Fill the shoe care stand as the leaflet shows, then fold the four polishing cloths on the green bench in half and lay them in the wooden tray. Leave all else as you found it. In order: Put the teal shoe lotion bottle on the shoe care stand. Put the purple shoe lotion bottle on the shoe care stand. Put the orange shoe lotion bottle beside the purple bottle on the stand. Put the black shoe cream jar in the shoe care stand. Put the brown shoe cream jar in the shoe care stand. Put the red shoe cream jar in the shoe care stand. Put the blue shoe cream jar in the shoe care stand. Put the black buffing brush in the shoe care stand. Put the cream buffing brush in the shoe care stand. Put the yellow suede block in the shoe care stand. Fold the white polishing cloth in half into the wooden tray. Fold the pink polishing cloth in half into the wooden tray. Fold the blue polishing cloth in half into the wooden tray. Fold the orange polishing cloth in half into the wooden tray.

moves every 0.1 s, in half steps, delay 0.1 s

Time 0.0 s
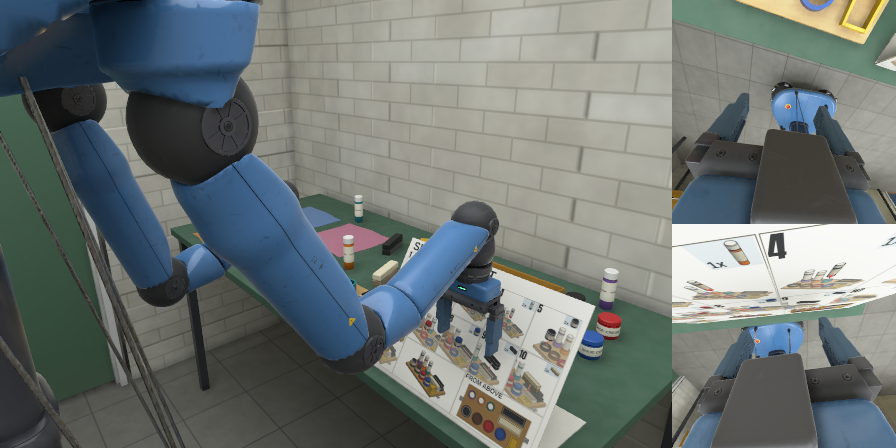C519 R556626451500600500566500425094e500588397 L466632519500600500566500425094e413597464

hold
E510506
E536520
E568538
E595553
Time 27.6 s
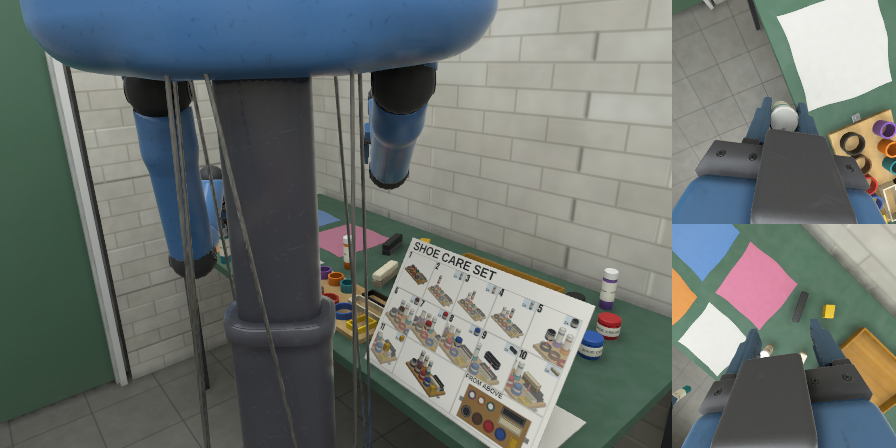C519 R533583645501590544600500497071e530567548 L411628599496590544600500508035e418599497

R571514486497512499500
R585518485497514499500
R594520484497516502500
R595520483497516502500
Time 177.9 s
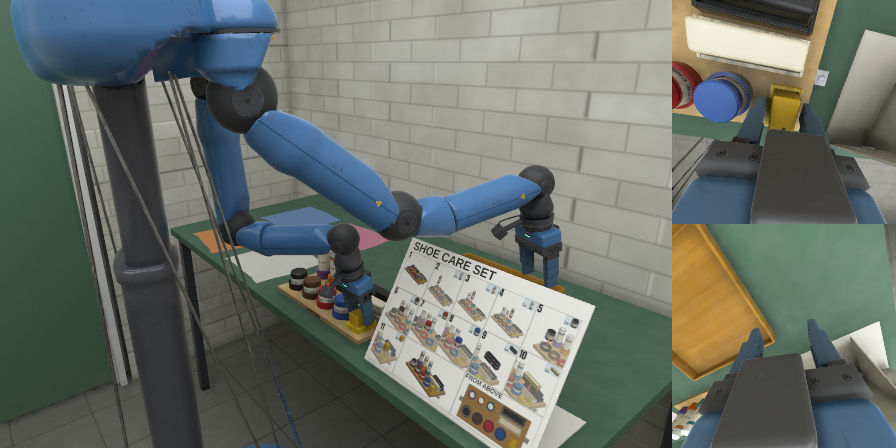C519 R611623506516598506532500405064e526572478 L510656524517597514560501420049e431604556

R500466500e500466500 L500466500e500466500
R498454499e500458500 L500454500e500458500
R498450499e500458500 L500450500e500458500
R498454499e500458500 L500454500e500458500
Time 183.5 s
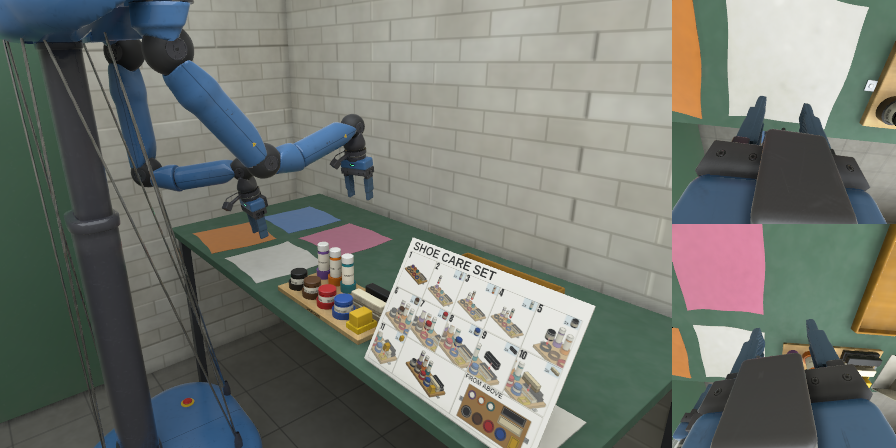C519 R512611636509599511582499443061e444568581 L432639635514598512549504413049e345584638

R439524495496472502500 L497508519502532504500
R437524494496472502497 L494508519500532506500
R437522494496472502500 L494508519499532504500
R440522494497470503500 L496508520499532504500
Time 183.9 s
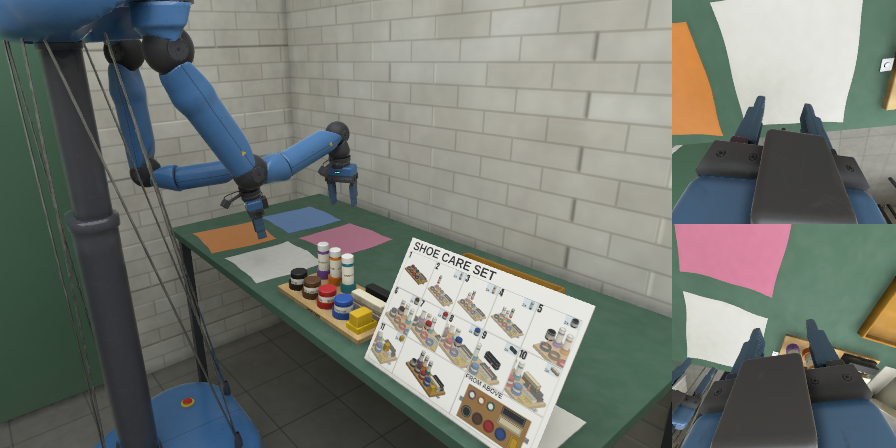C519 R499616635506599510592498462060e435574577 L431641639513599509525505403052e344584639

R441522492497470503500 L496508520502534504500
R444522492497472500500 L496506520502534504500
R447524492497472500500 L494506519500532506500
R451524490497472503500 L494508519500532506500
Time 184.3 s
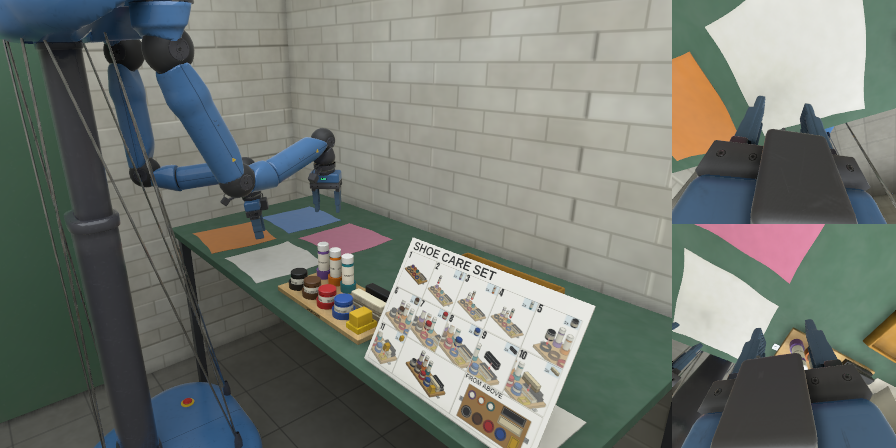C519 R486621633503600509599498484058e427578573 L430642644512599506500506400052e344584639

R451526490497472503500 L496508520499532504500
R452528488497472500500 L496506520500532503500
R452530486497472500500 L496506520502532504503
R452534483497472500500 L496508520500532506500
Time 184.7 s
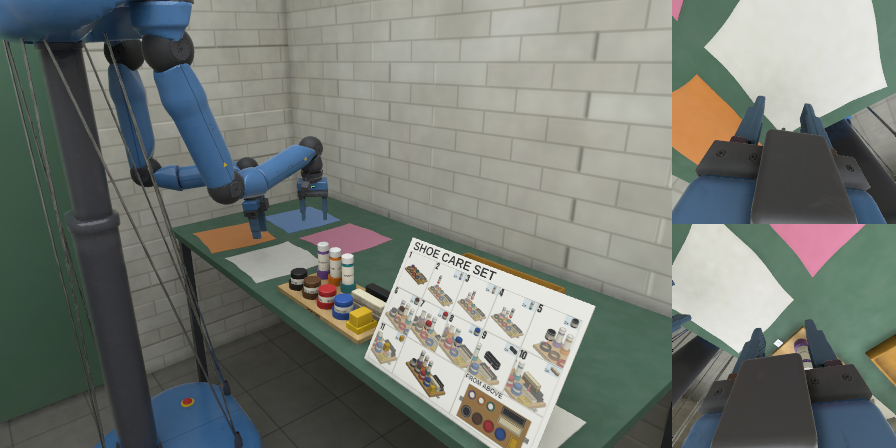C519 R475627631500600507600499505058e420580568 L429644648509600503475505403052e345584639

R454538480496472499500 L496508520499532504500
R460540479496472499500 L496508520500532503500
R463540479497472500500 L494508519502532504500
R466540479497470500500 L496506520500532506500
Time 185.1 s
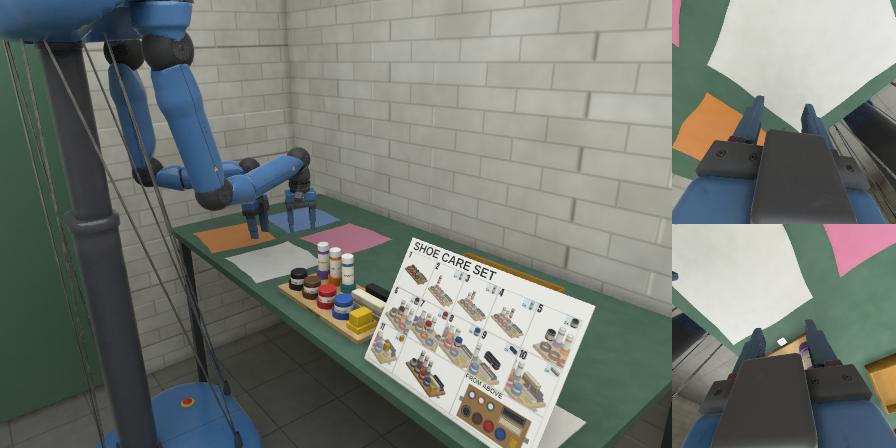C519 R466635627500600504596499527058e414582562 L429646653507600501452504413055e346584639

R470540477496470499500 L496506520500532506500
R473540477496472499500 L496508517500532506500
R474540478498474499500 L496510515500532506500
R477536483498478499500 L496510515500532503500
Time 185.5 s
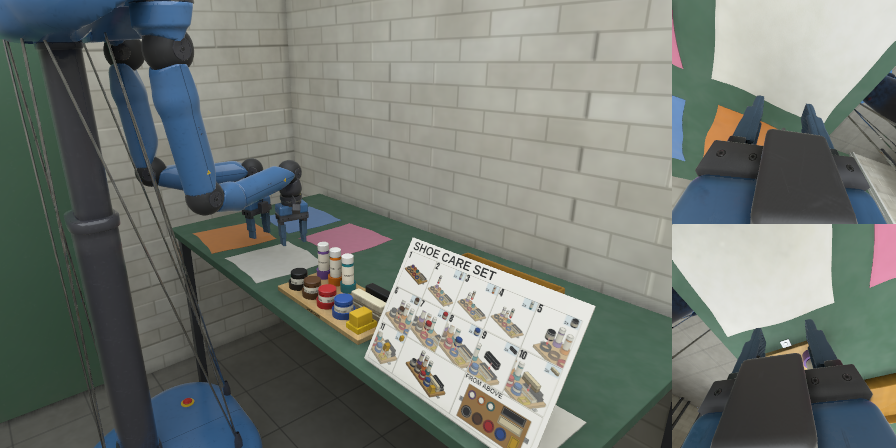C519 R459644622500600501588500547058e409583557 L428648657502600500431502427055e349584640

R485532490498484499500 L497512513500530503500
R491530492498492499500 L497514513500522503500
R494528495 L497518513500514503500
R497528497 L497526510
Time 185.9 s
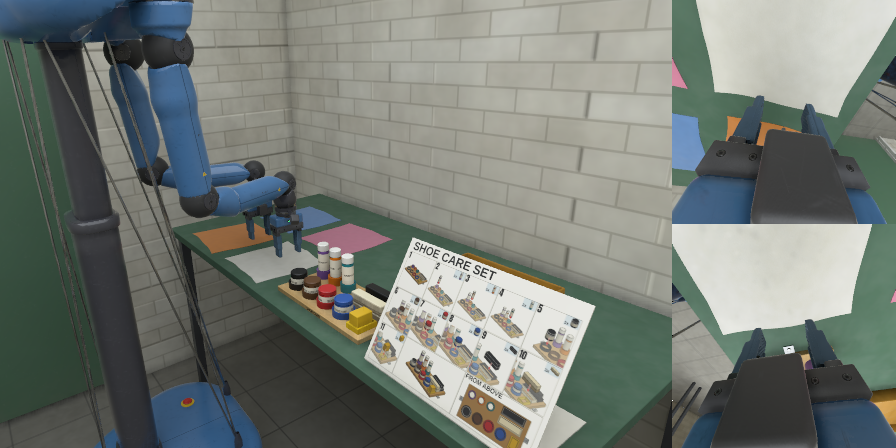C519 R456652619501600500583500556058e408584556 L427651660500600500418500442055e350584641

R498528499 L499532507
R498528499 L500532503
R498528499 L502532501
R500524500 L500526500
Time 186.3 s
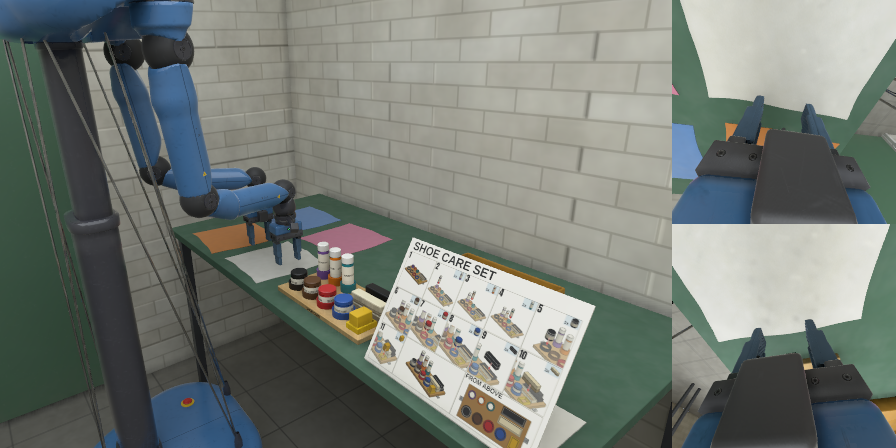C519 R455658619500600500583500556058e408583556 L427658661500600500418499443055e352583641

R500516500 L498520499
R500508500 L498512499
hold
hold
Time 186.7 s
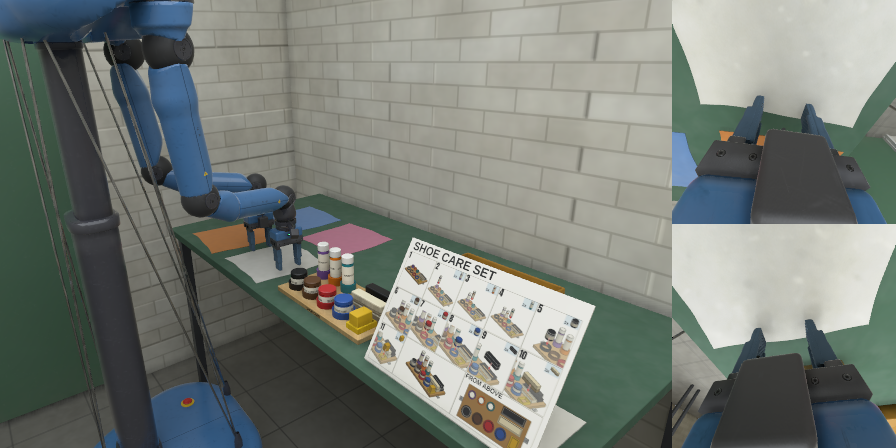C519 R455661619500600500583500556058e409583557 L427662661500600500418499443055e352583641

L500498500
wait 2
R500504500 L500504500
R500508500499498502500 L500508500
R500508500 L501508498
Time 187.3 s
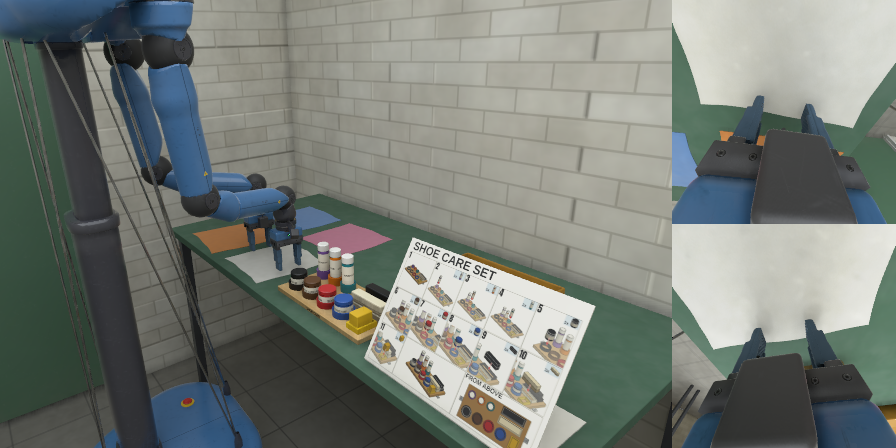C519 R455662619500600500583500556058e409583557 L427662661500600500418500443055e352583641

R500508500 L501508498
R500508500 L500508500
R501508498 L500508500
R501508498 L501508498501502498500
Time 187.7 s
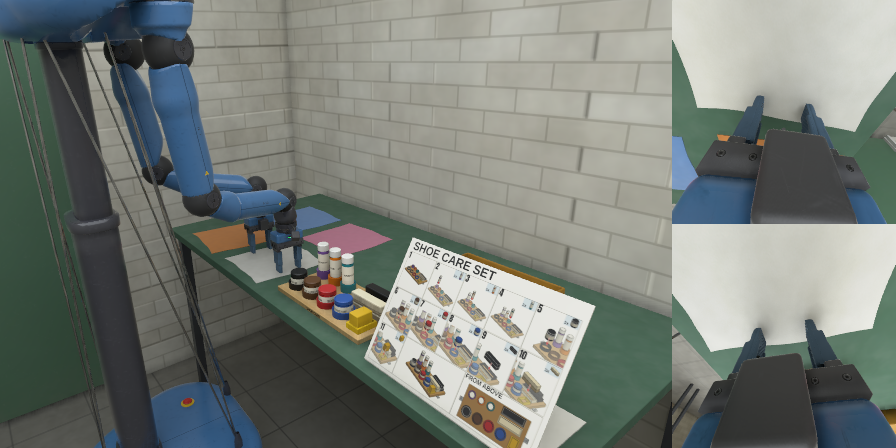C519 R455664619500600499582501557058e410583558 L427664661500600500418499443055e353583641

R500508500502500501500 L501506498
L500504500
R500504500500500500497
hold
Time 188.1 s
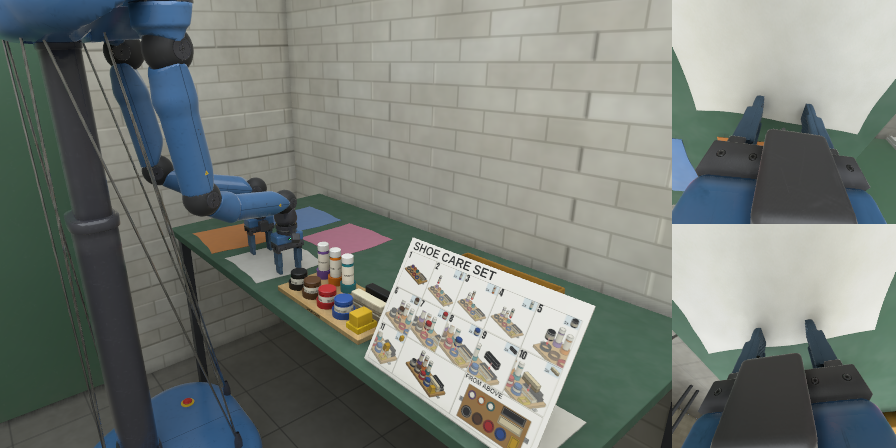C519 R456665619500600500582500557058e410583558 L427665661500600500417500444055e353583641

hold
hold
hold
R498504499
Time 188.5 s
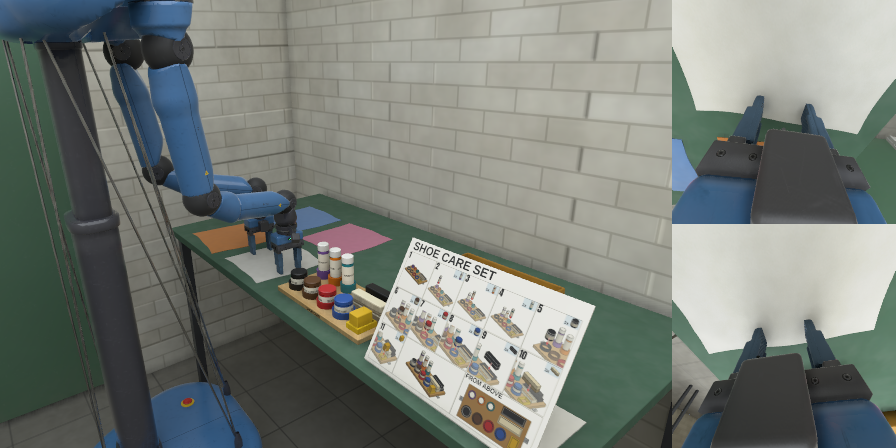C519 R456665619500600500582500557056e410583558 L427665661500600500417500444055e353583641

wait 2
R498504499500500500490 L500502500500500500490
R498504499500500500490 L500502500500500500490
L500504500500500500490
hold
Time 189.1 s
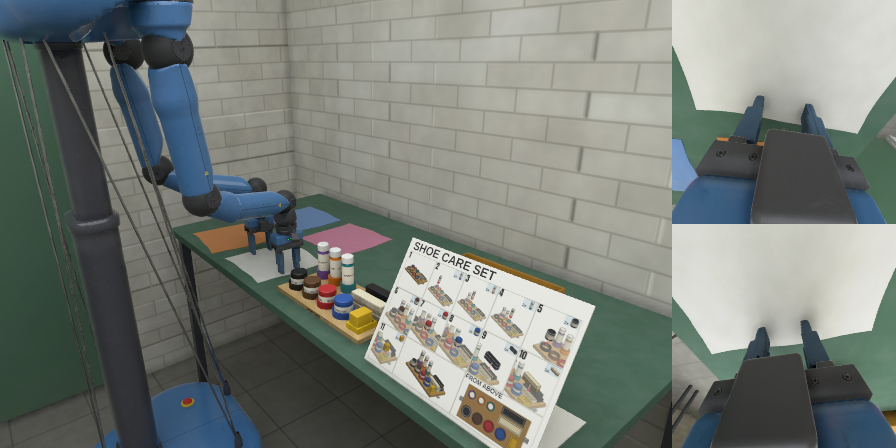C519 R456665619500600500582500557047e410583558 L427665661500600500417500444046e353583641

L500502500500500500503
hold
R500504500500500503493 L500504500500500500494
hold
R498504499500500500500
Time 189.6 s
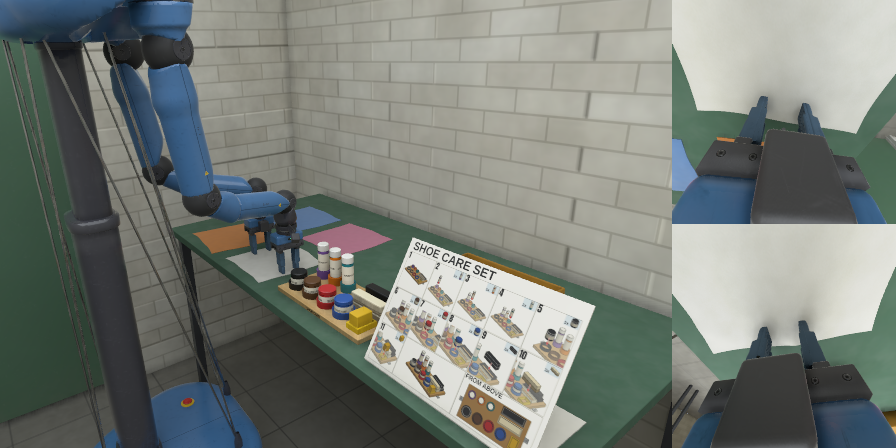C519 R456665619499600500582500557040e410583558 L427665661500600500417500444048e353583641

L500502500500500500490
hold
L500504503500500500503
R498504499499500502491 L499502502500500500494
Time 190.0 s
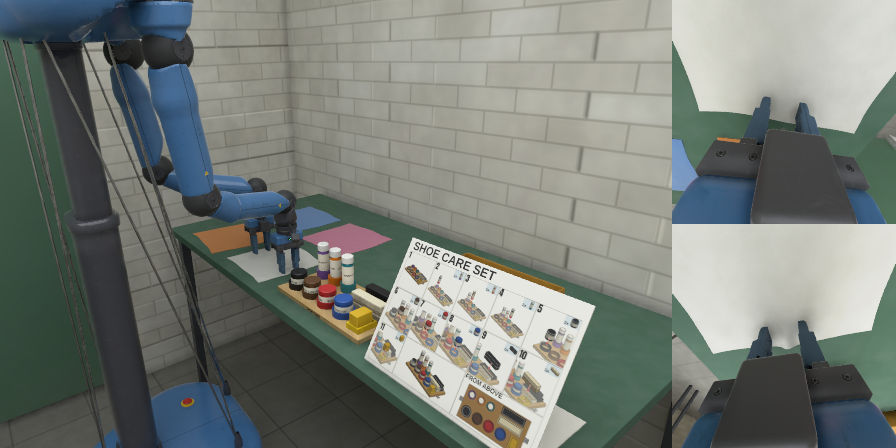C519 R456665619500600500582500557040e410583558 L427665661500600500417500444038e353583641

hold
L502504501500500500490
L500502500500500500490
L500502500500500500490
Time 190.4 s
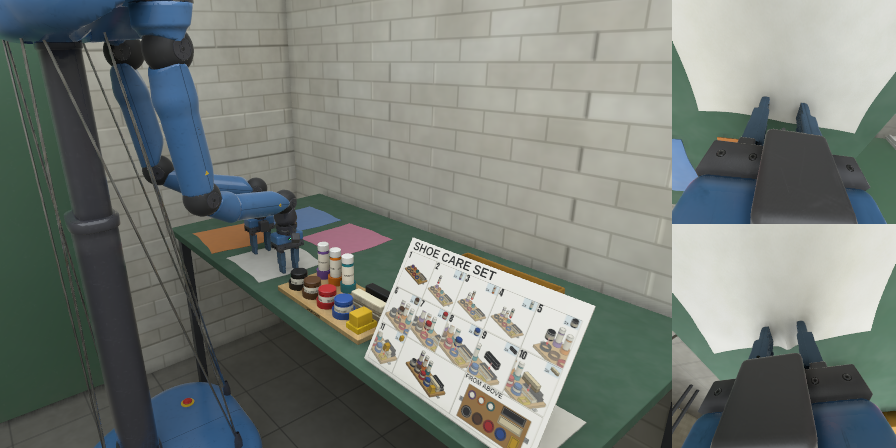C519 R456665619500600500582500557032e410583558 L427665661500600500417500444031e353583641

L502504501500500500503
R498504499500500500492 L502502501500500500493
hold
hold
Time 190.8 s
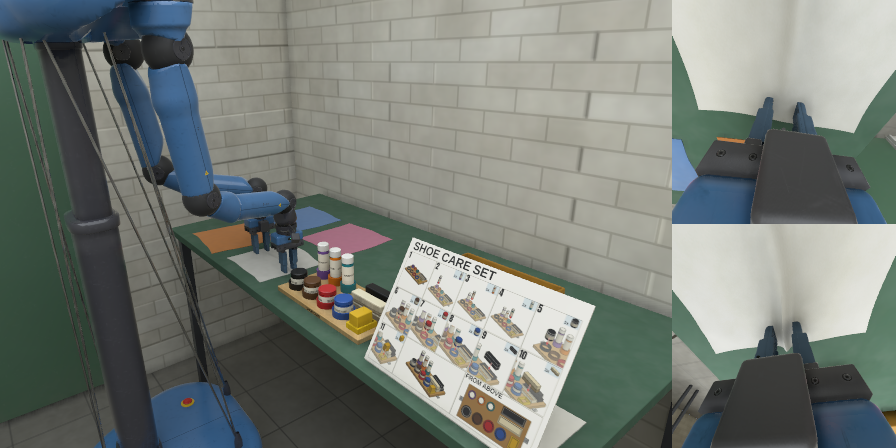C519 R456665619500600500582500557024e410583558 L427665661500600501417500444034e353583641

L500502500498500499490
hold
L499502502500500500503
R501504498502500501492 L500504500500500500494
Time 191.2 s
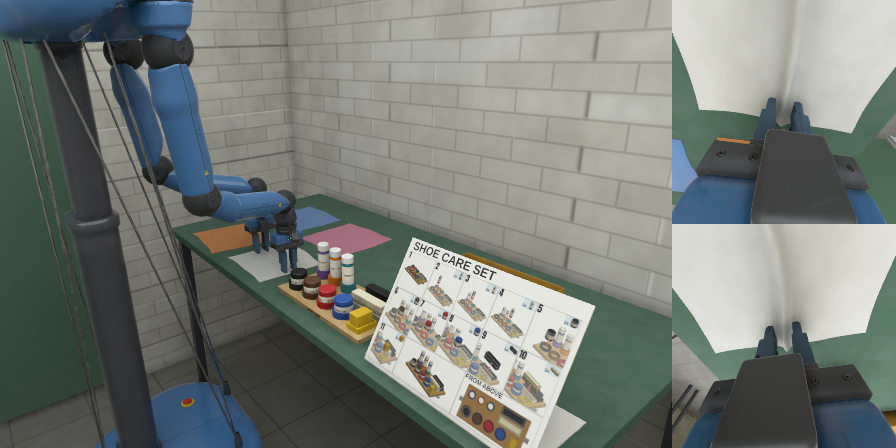C519 R456665619500600500582500557024e410583558 L427665661500600500417500444023e353583641

hold
L500502500500500500493
L499502502500500500490
L500504500500500500490
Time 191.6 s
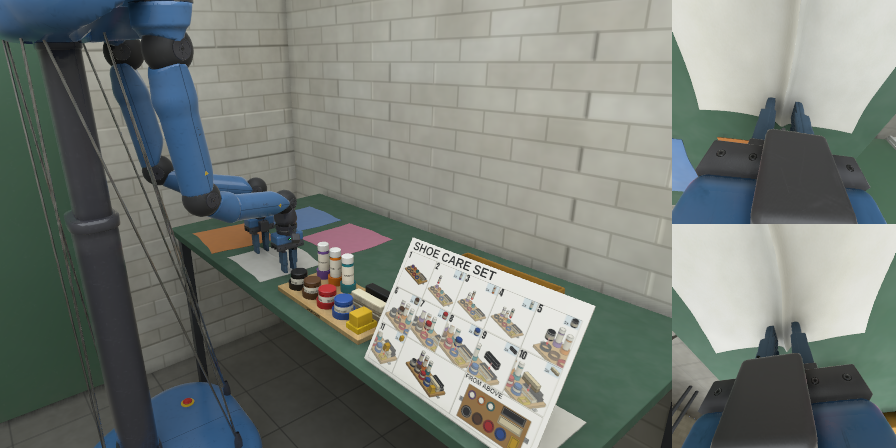C519 R456665619500600501582500557017e410583558 L427665661500600500417500444016e353583641

L500504500
L500502500500500500503
R498504499499500502493 L500502500500500500495
hold
hold
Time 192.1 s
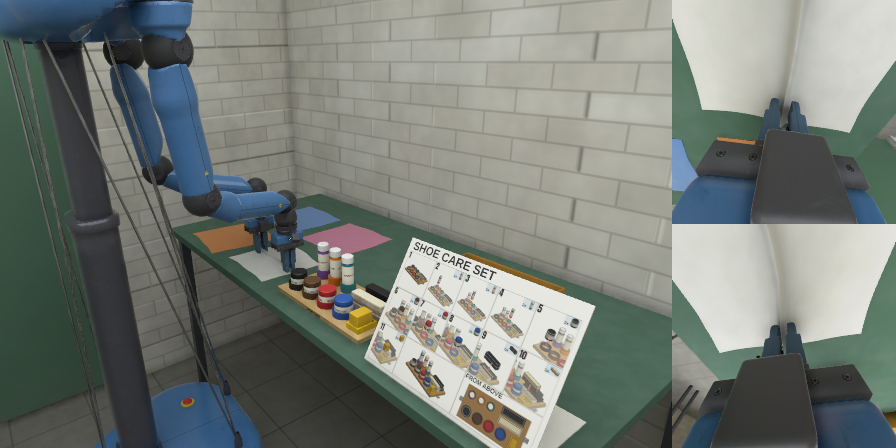C519 R456665619499600500582500557011e410583558 L427665661500600500417500444018e353583641

hold
hold
hold
R500504500500500500495 L500502500500500500494
R498504499500500500495 L500502500500500500494
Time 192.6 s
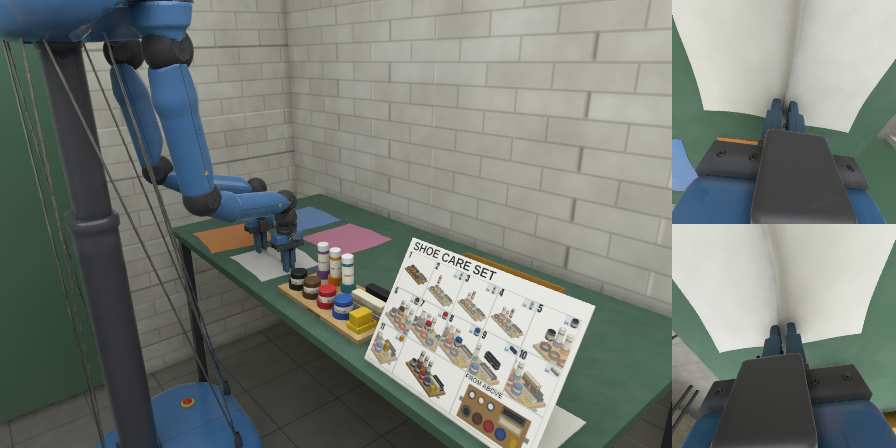C519 R456665619500600500582500557011e410583558 L427665661500600500417500444005e353583641

R498504499500500500495
hold
hold
hold
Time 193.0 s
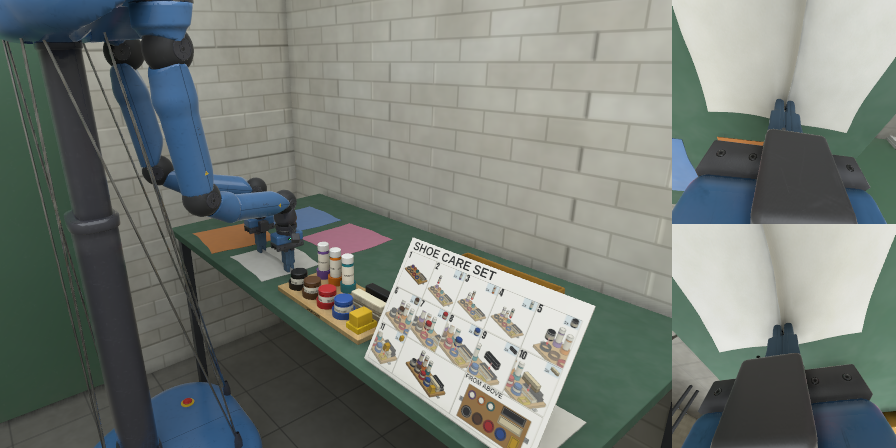C519 R456665619500600500582500557003e410583558 L427665661500600501417501444003e353583641

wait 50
R500496500 L500494500
R500486500 L500484500
R500474500 L500472500
R500466497 L500466500
R500462497 L498462499
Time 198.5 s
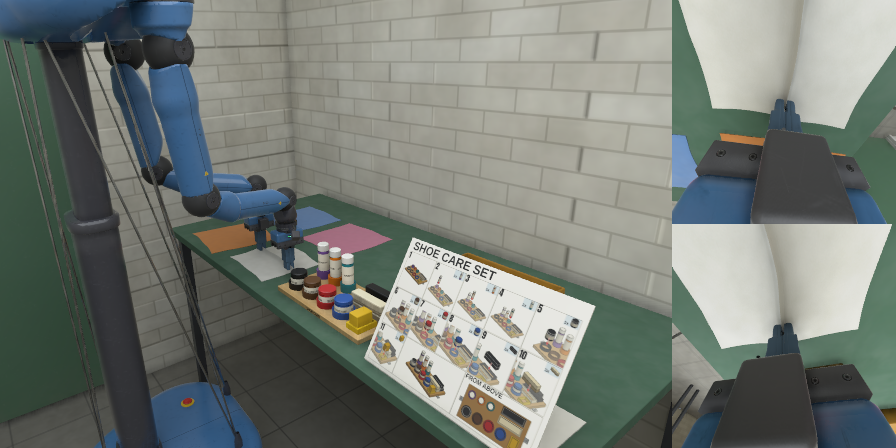C519 R456661619500600500582500557003e409584556 L427661661500600500417500444003e352583641

R498462499 L498462499
R500462500 L500462500
R502462501 L502464501
R502464501 L502464501
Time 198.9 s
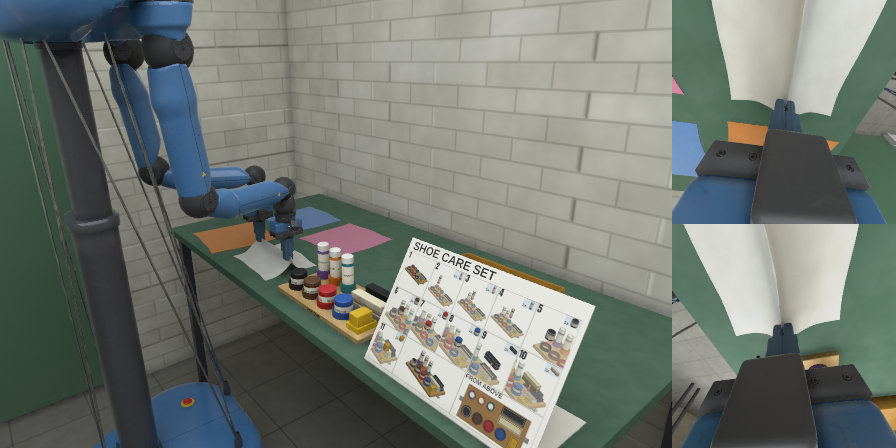C519 R456652619500600500582500557003e408584555 L427652661500600500417501444003e350584641

R500464500 L499462502
R498462499 L499462502
R498462499 L498462499
R500462500 L500462500
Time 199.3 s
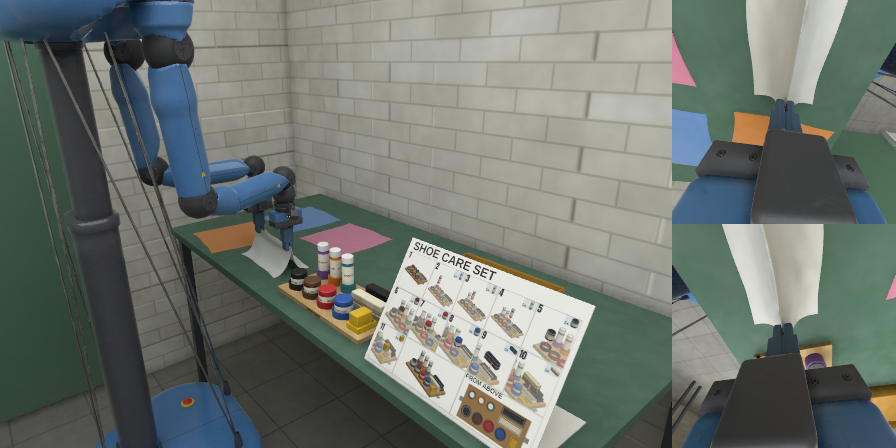C519 R456644619500600500582500557003e408584555 L427644661500600500417501444003e350584640

R500464500 L500464500
R502464501 L502464501
R505464504 L505464504
R512464508 L511464509
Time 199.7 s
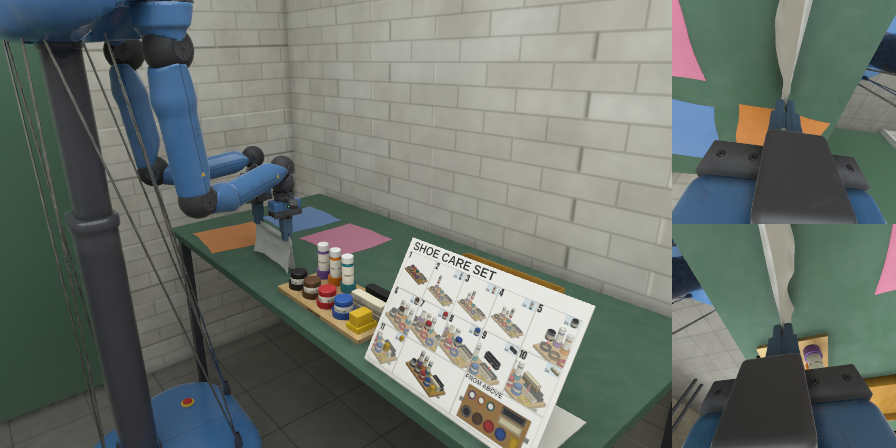C519 R456636619500600500582500557003e408584556 L427636661500600500417500444003e350584641

R518464513 L518464513
R526468519 L527468518
R532474524 L532474524
R536476525 L535476527
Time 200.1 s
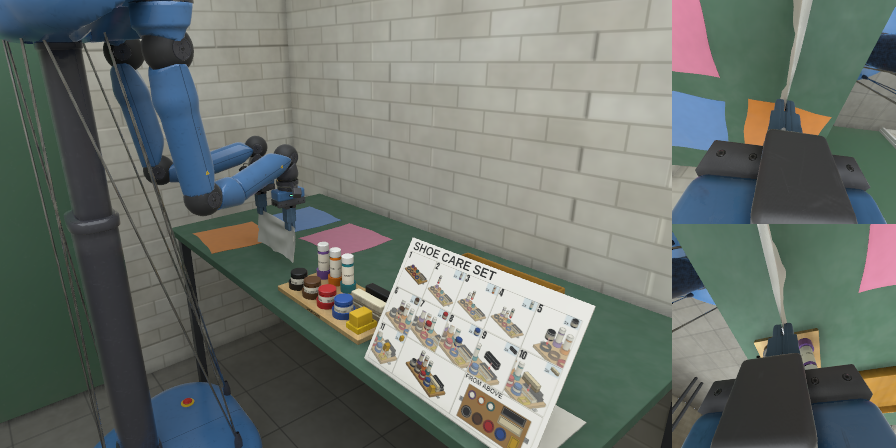C519 R460628622500600500582500557003e413583561 L432628664500600500417500444003e357583643

R538476527 L536476525
R535476524 L535476524
R530478523 L530478523
R523484517 L521484518
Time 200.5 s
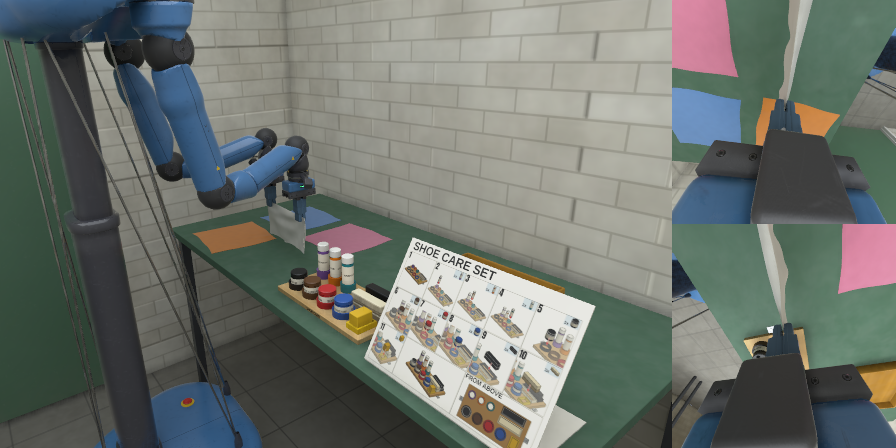C519 R467624627499600500582500557003e418581567 L439624669500600500417500444003e364581645

R514490509 L514490512
R505494504
L500498500
hold
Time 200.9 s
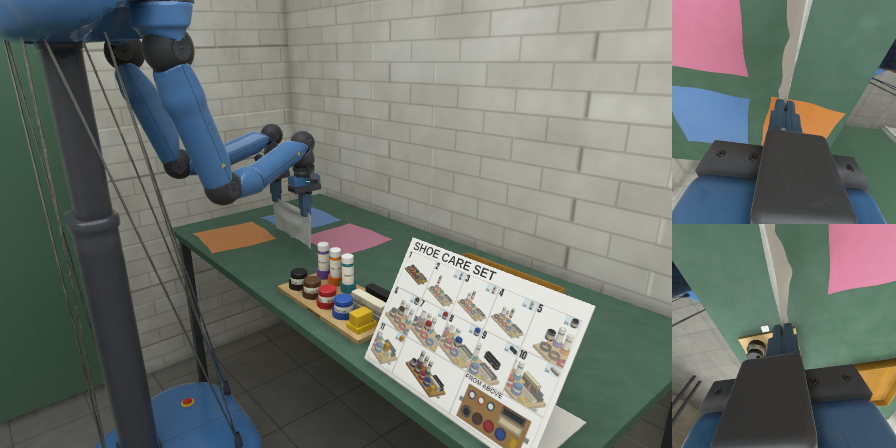C519 R471622630499600500582500557003e421580570 L443622672500600500417500444003e368580647

R500500500
hold
hold
hold
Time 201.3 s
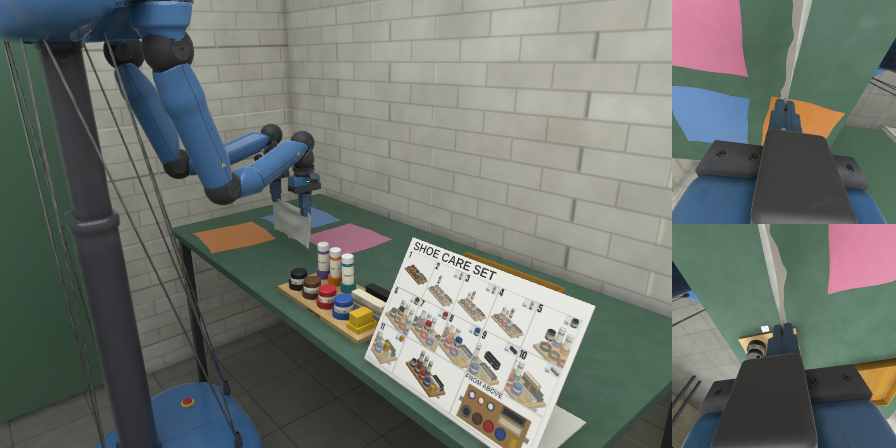C519 R471622630500600500582500557003e421580570 L442622672500600500417500444003e368580647

hold
hold
hold
hold
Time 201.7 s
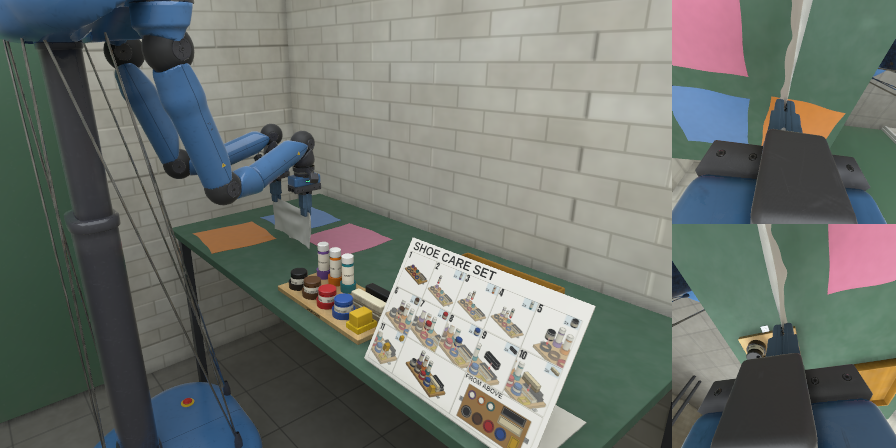C519 R471622630500600500582500557003e421580570 L442622672500600500417500444003e368580647

hold
hold
hold
hold
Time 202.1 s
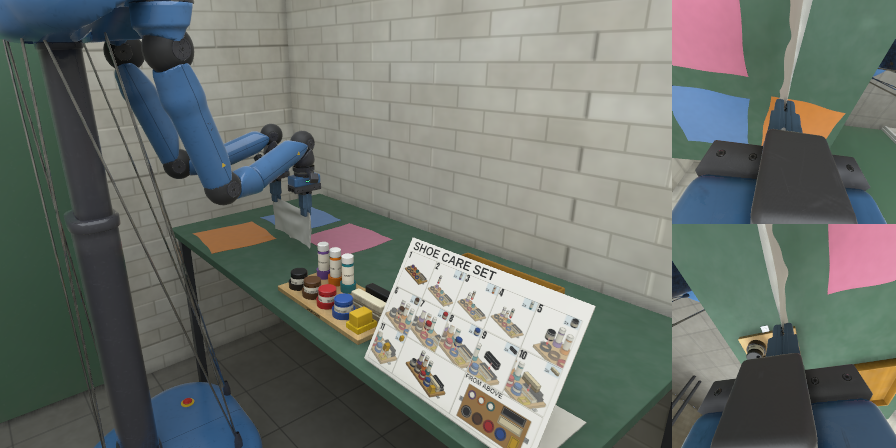C519 R471622630500600500582500557003e421580570 L442622672500600500417500444003e368580647

hold
hold
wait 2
B502497500
B508491501
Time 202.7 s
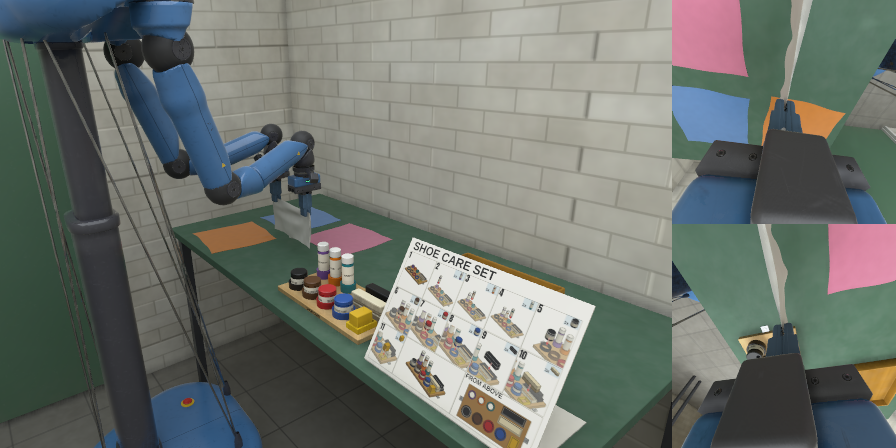C519 R471622630500600500582500557003e421580570 L442622672500600500417500444003e369580647

B516483503
B523476504
B527471505
B530468505
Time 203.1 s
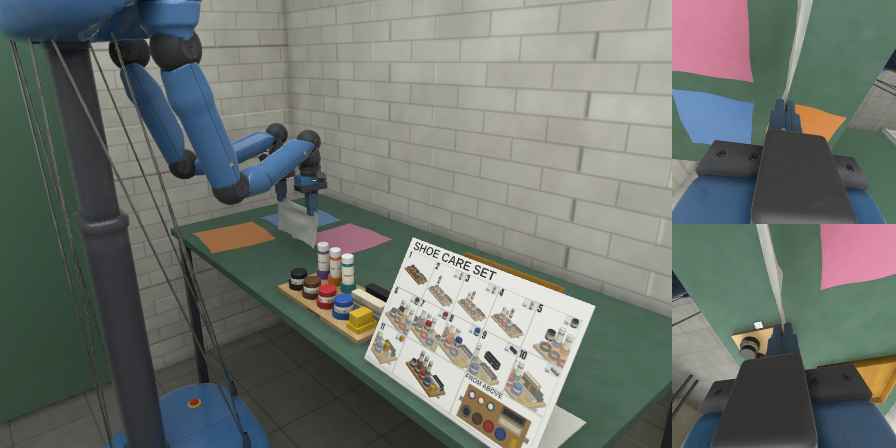C519 R481621629500600500582500557003e434580568 L452621670501600500418501443003e381580644

B530468505
B527471504
B521477504
B515483503
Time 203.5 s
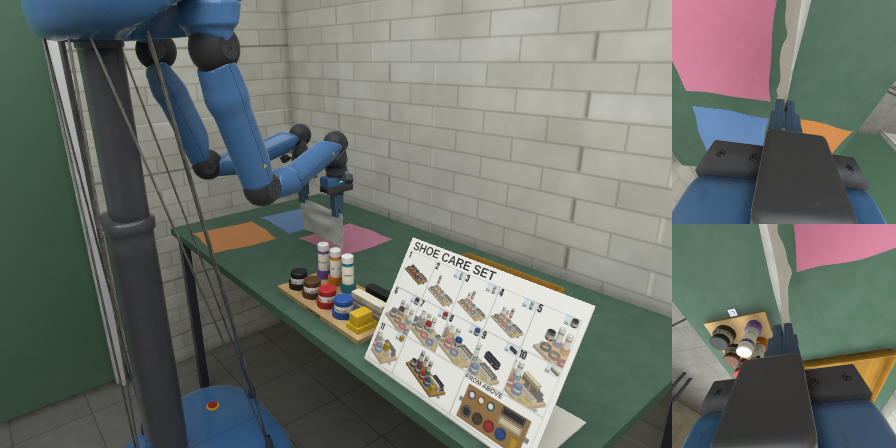C519 R500622626499600500581501558003e452580565 L470622667500600500418500442003e397580641

B508491502
B503496500
B500494500
B500486500
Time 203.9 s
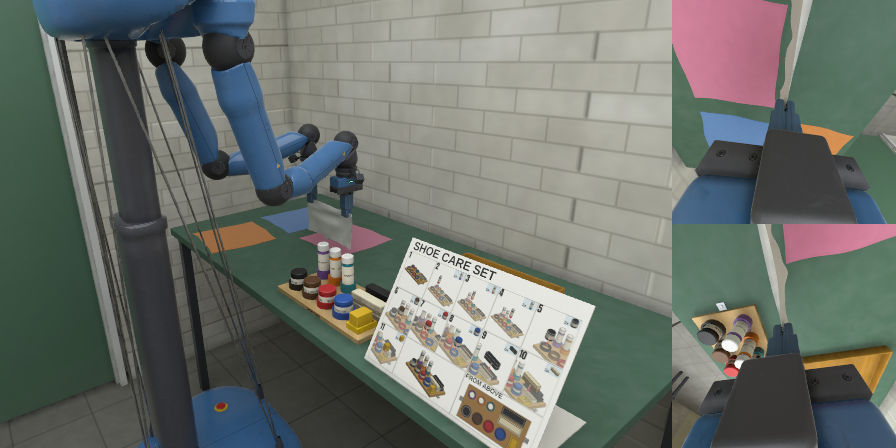C519 R504622626499600500581500559003e455580564 L474622667500600500419500442003e400580640

B501479500
B502472500
B503466500
B503460500
